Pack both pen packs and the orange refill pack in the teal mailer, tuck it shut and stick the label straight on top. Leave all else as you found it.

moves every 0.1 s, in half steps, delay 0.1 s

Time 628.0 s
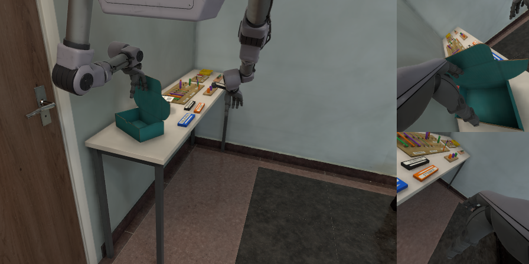C527 R546632573500600500532500595096t515488623i526605624m505606625r484606622l460602603e547527491 L436606550500600500468500405096t515512623i526395624m505394625r484394622l460398603e410562449

hold
R504498505504500499500t500503501i500497501m500496500r500496500l501497501
R508494514510502497500t500507501i499493501m500493500r501493500l501495503
R509492516512502497500t500510501i499490501m500490500r501490500l501493503
Rt500511500i499490500m500489500r501490500l501494503
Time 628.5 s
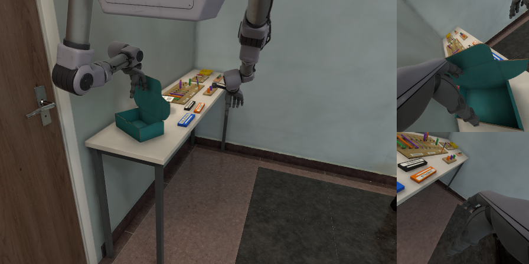C527 R547631575501600505533495594088t515495624i525598626m505599625r485599622l461597606e547528491 L436606550500600500468500405096t515512623i526395624m505394625r484394622l460398603e410562449

Rt500510500i499490500m500489500r501490500l501495502
Rt500510500i499490500m500489500r501490500l501494502
Rt500511500i499490500m500490500r501489500l502492502
Rt500511500i499490500m500489500r501489500l502491501
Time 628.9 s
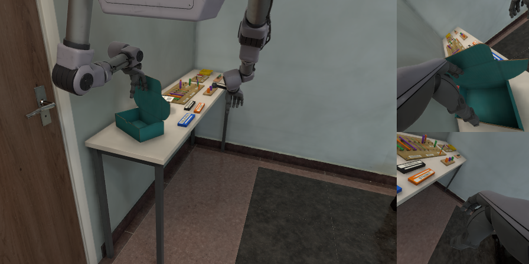C527 R547631576502600506533494594062t515508624i524585626m505585625r486586622l463589609e547528491 L436606550500600500468500405096t515512623i526395624m505394625r484394622l460398603e410562449

Rt500511500i499490500m500489500r501489500l502490501
R502500501t500510500i499490500m500489500r501490500l502490500
R506498507504500501500t500508500i500495500m500495500r500495500l501495500
R510498512512500499500t500502500i500496500m500497500r500496500l501496500
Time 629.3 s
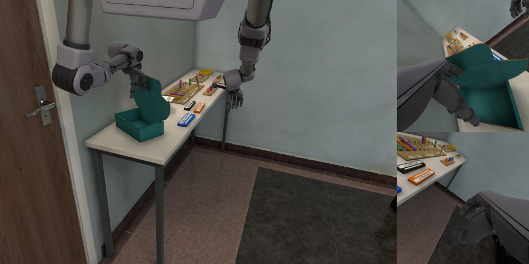C527 R548631576502600507533493594037t515520624i523573626m505573625r487573622l466577609e547529490 L436606550500600500468500405096t515512623i526395624m505394625r484394622l460398603e410562449

R513494517518500497500t500498500l501495500
R517490522522500496500t500503499i500496499m500497499l501496500
R521484529528500496500t500501500i500499500m500499500l500499500e498526480
R521480529534498496500i500499500l500499500e497532474
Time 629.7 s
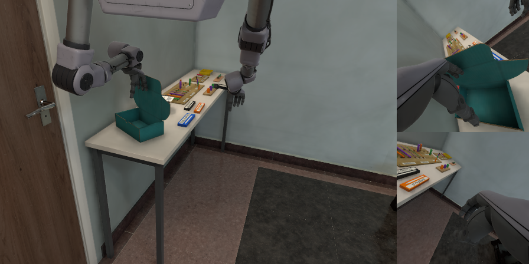C527 R551629581504597522533478592033t515522624i523570625m505571625r487571622l467573609e547533487 L436606550500600500468500405096t515512623i526395624m505394625r484394622l460398603e410562449

R518472528537494498500t500500501i500501500e495536468
R515466525539490497500t500501500e495540462
R511462518541486499500i500501500e494546456
R503458510540480501500e490548451
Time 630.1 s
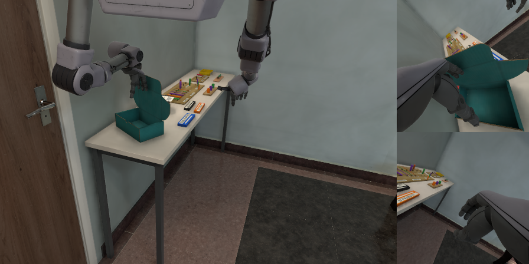C527 R554622588503588548526453585033t515522624i523571625m505571625r487571622l467572609e546540480 L436606550500600500468500405096t515512623i526395624m505394625r484394622l460398603e410562449

R494450502538474504500e491548446
R486440496537468504500e490546445
R482436487531462506500e492542444
R475436472522458504500e492540442
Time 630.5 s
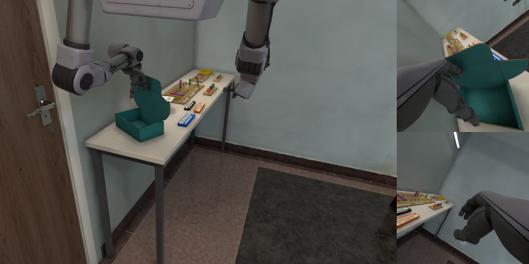C527 R551610588488573567510434574033t515523624i523571625m505571625r487571622l467572609e545549469 L436606550500600500468500405096t515512623i526395624m505394625r484394622l460398603e410562449

R475444455511458503500e489538441
R477454440500458500500
R483466426489462499500
R494474414478468496500
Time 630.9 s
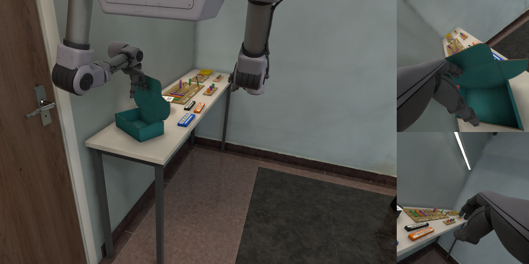C527 R546600576468572562489433573033t515523624i523571625m505571625r487571622l467572609e542557457 L436606550500600500468500405096t515512623i526395624m505394625r484394622l460398603e410562449

R506484405469476492500
R518486397461484488500
R532486393457496487500
R541482390455508488500
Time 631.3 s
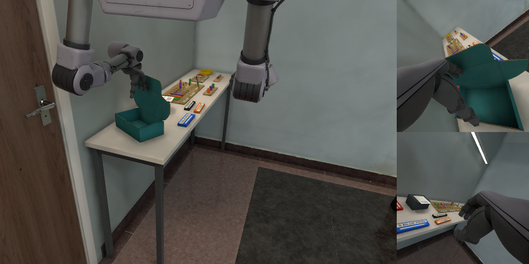C527 R549598555468587538476454586033t515523624i523571625m505571625r487571622l467572609e540561443 L436606550500600500468500405096t515512623i526395624m505394625r484394622l460398603e410562449

R549478388452518487500
R553472393454526486500
R555466395459534487500
R555462395463540488500
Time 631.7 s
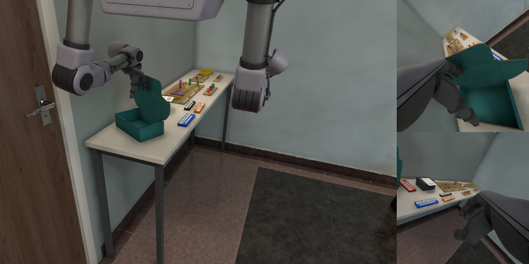C527 R560592531481597513490485598033t515523624i523571625m505571625r487571622l467572609e538564431 L436606551500600500468500405096t515512623i526395624m505394625r484394622l460398603e410562449

R551460400470542488500
R544458408474542489500
R539458418479542491500
R534462428483538492500
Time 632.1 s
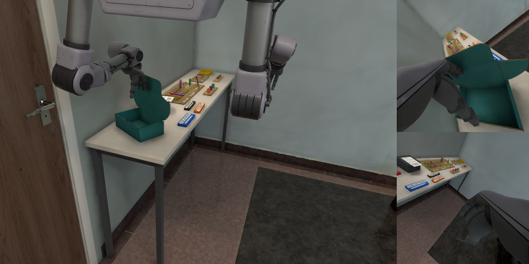C527 R570584511490599499519503598033t515523624i523571625m505571625r487571622l467572609e536564422 L436606550500600500468500405096t515512623i526395624m505394625r484394622l460398603e410562449

R526466438488532493500
R519472451492526494500
R513480467495520495500
R509488481497512497500
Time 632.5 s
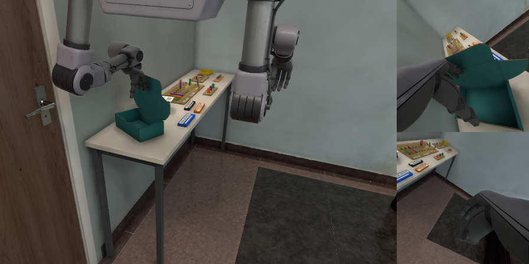C527 R574578500493600494539508592033t515523624i523571625m505571625r487571622l467572609e535564417 L436606550500600500468500405096t515512623i526395624m505394625r484394622l460398603e410562449

hold
hold
R500500500
hold
L499500498
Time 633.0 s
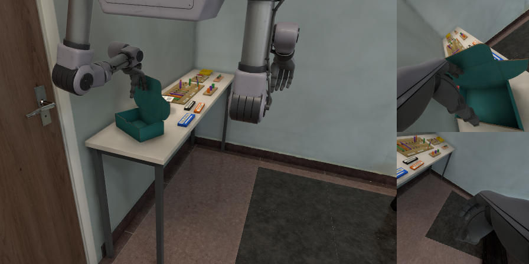C527 R575577499493600494541508591033t515523624i523571625m505571625r487571622l467572609e535564417 L436606550500600500468500405096t515512623i526395624m505394625r484394622l460398603e410562449

L487494477501500504500
L471486450503500510500
L457480423504500513500
L451476408504500515500
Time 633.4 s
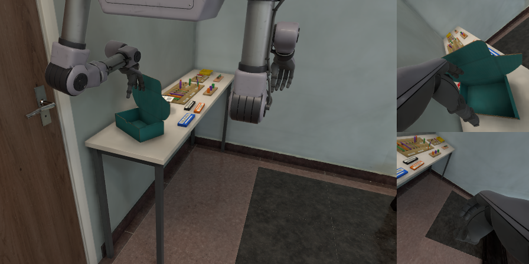C527 R575577499493600494541508591033t515523624i523571625m505571625r487571622l467572609e535564417 L431604542495600502468500405096t515512623i526395624m505394625r484394622l460398603e406559440

L447474403503500518500
L446474405503498518500
L446474405503498518500
L445474401503500518500
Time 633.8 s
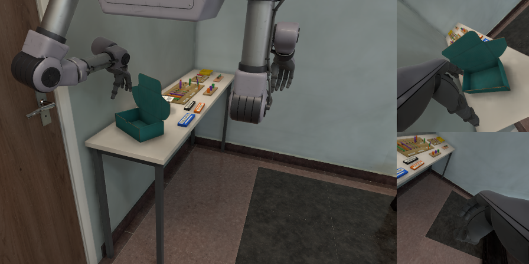C527 R575577499493600494541508591033t515523624i523571625m505571625r487571622l467572609e535564417 L420598522482598505469499405096t515512623i526395624m505394625r484394622l460398603e396548420

L447474403503500518500
L448476407504500515500
L456480419504500513500
L463484436501500512500
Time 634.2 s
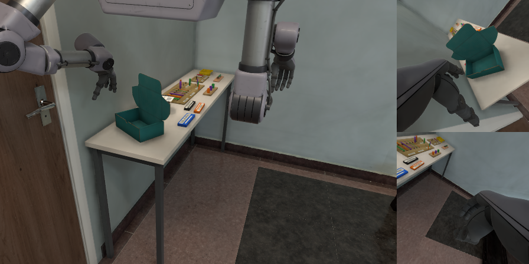C527 R575577499493600494541508591033t515523624i523571625m505571625r487571622l467572609e535564417 L409593503471596507469498405096t515512623i526395624m505394625r484394622l460398603e386529403

L479490462
L492496486501500504500
hold
hold
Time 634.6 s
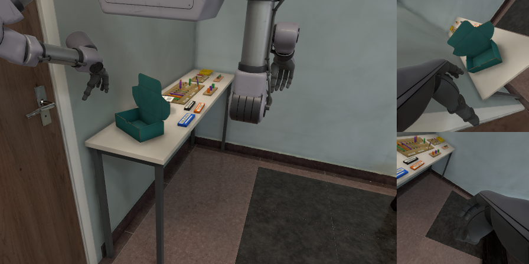C527 R575577499493600494541508591033t515523624i523571625m505571625r487571622l467572609e535564417 L406592498468594508469498405096t515512623i526395624m505394625r484394622l460398603e383523400

hold
B501497508
B504492524
B507486543
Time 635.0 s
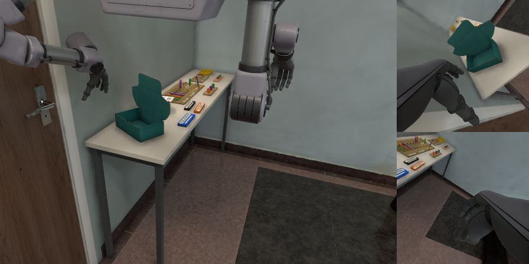C527 R574578501494600494538508592033t515523624i523571625m505571625r487571622l467572609e536564418 L406592497468594507472498404096t515512623i526395624m505394625r484394622l460398603e385523398

L502500499 B510481557
B511479562
B510481557
B507485546
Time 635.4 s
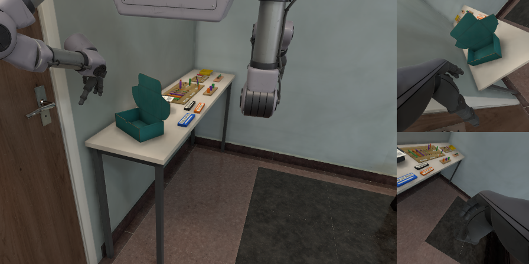C527 R570577517495600493523508597033t515523624i523571625m505571625r487571622l467572609e546564429 L405592485467594502488498401096t515512623i526395624m505394625r484394622l460398603e400523384

B504491527
B501497510
B500500507
B499500513
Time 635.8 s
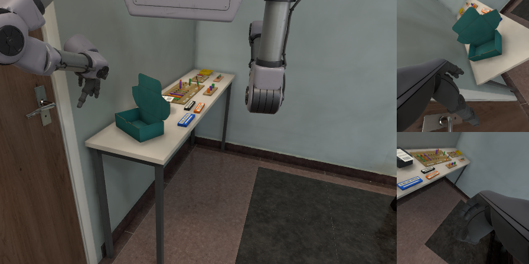C527 R568577522495600493518508598033t515523624i523571625m505571625r487571622l467572609e549564433 L404592481467594500493498400096t515512623i526395624m505394625r484394622l460398603e406523380

B499499523
B499498531
B499497539
B499496546
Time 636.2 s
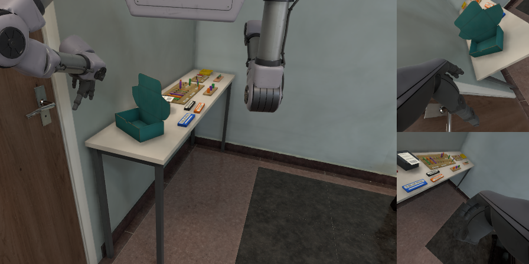C527 R561577528496600492509508599033t515523624i523571625m505571625r487571622l467572609e549564437 L401592473467594497501498400096t515512623i526395624m505394625r484394622l460398603e411523373

B499496553
B499496559
B499496566
B499496570
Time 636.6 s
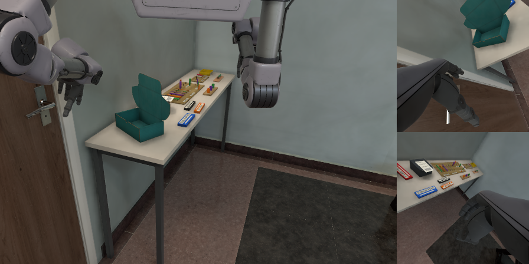C527 R545577538497600492493508599033t515523624i523571625m505571625r487571622l467572609e549564446 L397592457468594492518498402096t515512623i526395624m505394625r484394622l460398603e424523360

R500500500 B498495575
B498495581
B498494582
B498494585
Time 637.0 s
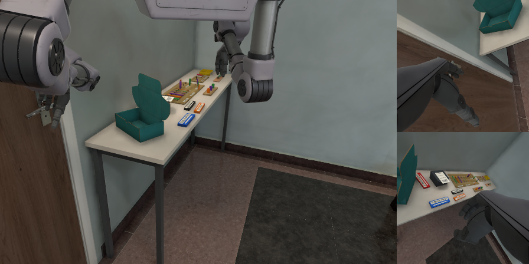C527 R523577546499600491471508595033t515523624i523571625m505571625r487571622l467572609e546564458 L396592435471594485539498408096t515512623i526395624m505394625r484394622l460398603e443523346

B498494586
B498495587
B498494588
B498494588
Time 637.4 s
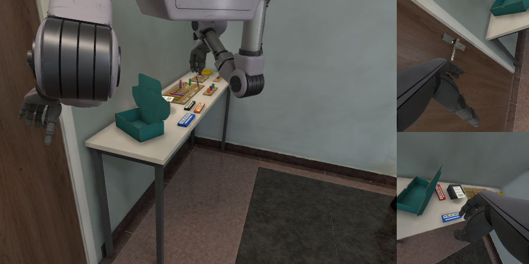C527 R496577549502600491448508585033t515523624i523571625m505571625r487571622l467572609e540564470 L400592410475594478561498421096t515512623i526395624m505394625r484394622l460398603e468523335

B498494589
B499495585
B499495583
B498495579
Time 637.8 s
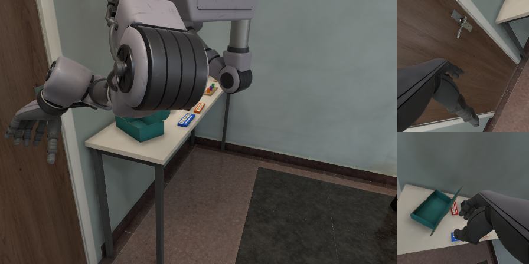C527 R469577546504600492429508570033t515523624i523571625m505571625r487571622l467572609e532564480 L411592388481594473578498438096t515512623i526395624m505394625r484394622l460398603e495523332

B498495575
B498495570
B499495565
B499496559
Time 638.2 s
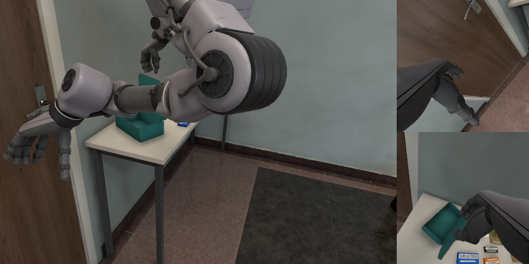C527 R449577539505600493416508554033t515523624i523571625m505571625r487571622l467572609e523564486 L424592372487594470589498455096t515512623i526395624m505394625r484394622l460398603e517523334

B499497552
B499497544
B499497538
B499498530
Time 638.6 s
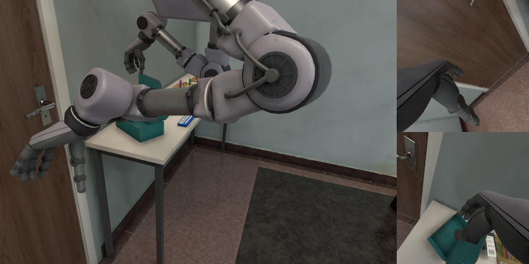C527 R436577532506600493410508543033t515523624i523571625m505571625r487571622l467572609e517564490 L433592363491594468594498467096t515512623i526395624m505394625r484394622l460398603e531523338

B499499522
B500499514
hold
hold
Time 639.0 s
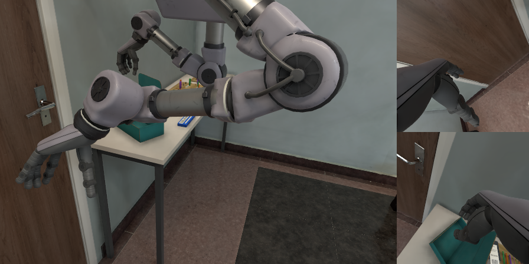C527 R432577529506600494408508538033t515523624i523571625m505571625r487571622l467572609e515564491 L437592360493594468596498472096t515512623i526395624m505394625r484394622l460398603e536523340

hold
hold
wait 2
R500508500e500508500 L500508500e500508500
R500520500e500520500 L500520500e500520500
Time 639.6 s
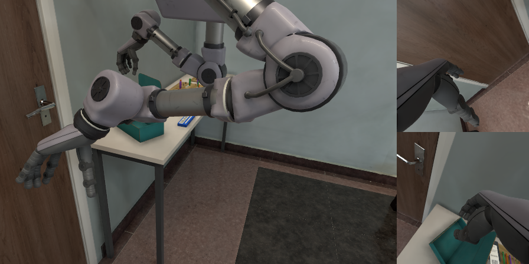C527 R432577529506600494408508538033t515523624i523571625m505571625r487571622l467572609e515565491 L437592360493594468596498472096t515512623i526395624m505394625r484394622l460398603e536524340

R500536500e500536500 L500536500e500536500
R500548500e502544499 L500548500e501546502
R500558500e506546498 L500558500e500552508
R500554500e506544498 L500554500e502548506
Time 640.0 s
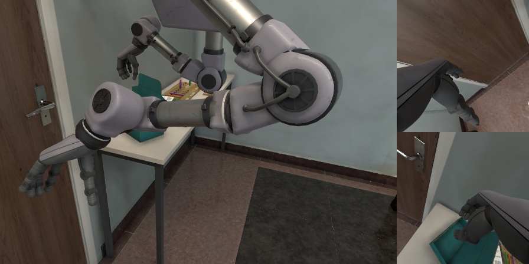C527 R432586529506600494408508538033t515523624i523571625m505571625r487571622l467572609e516573491 L437600360493594468596498472096t515512623i526395624m505394625r484394622l460398603e536533341

R500544500e502542499 L500544500e501542502
R500540500e500542500 L500540500e500542500
R500542500e500544500 L500540500e500542500
R500542500e500544500 L500542500e499542498
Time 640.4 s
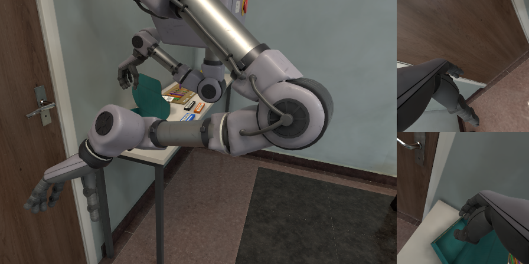C527 R432595529506600494408508538033t515523624i523571625m505571625r487571622l467572609e516581490 L437610360493594468596498472096t515512623i526395624m505394625r484394622l460398603e536542341

R500542500e500544500 L500542500e499542498
R500542500e500544500 L500542500e500542500
R500540500e498544501 L500540500e500542500
R500540500e498544501 L500540500e499542498
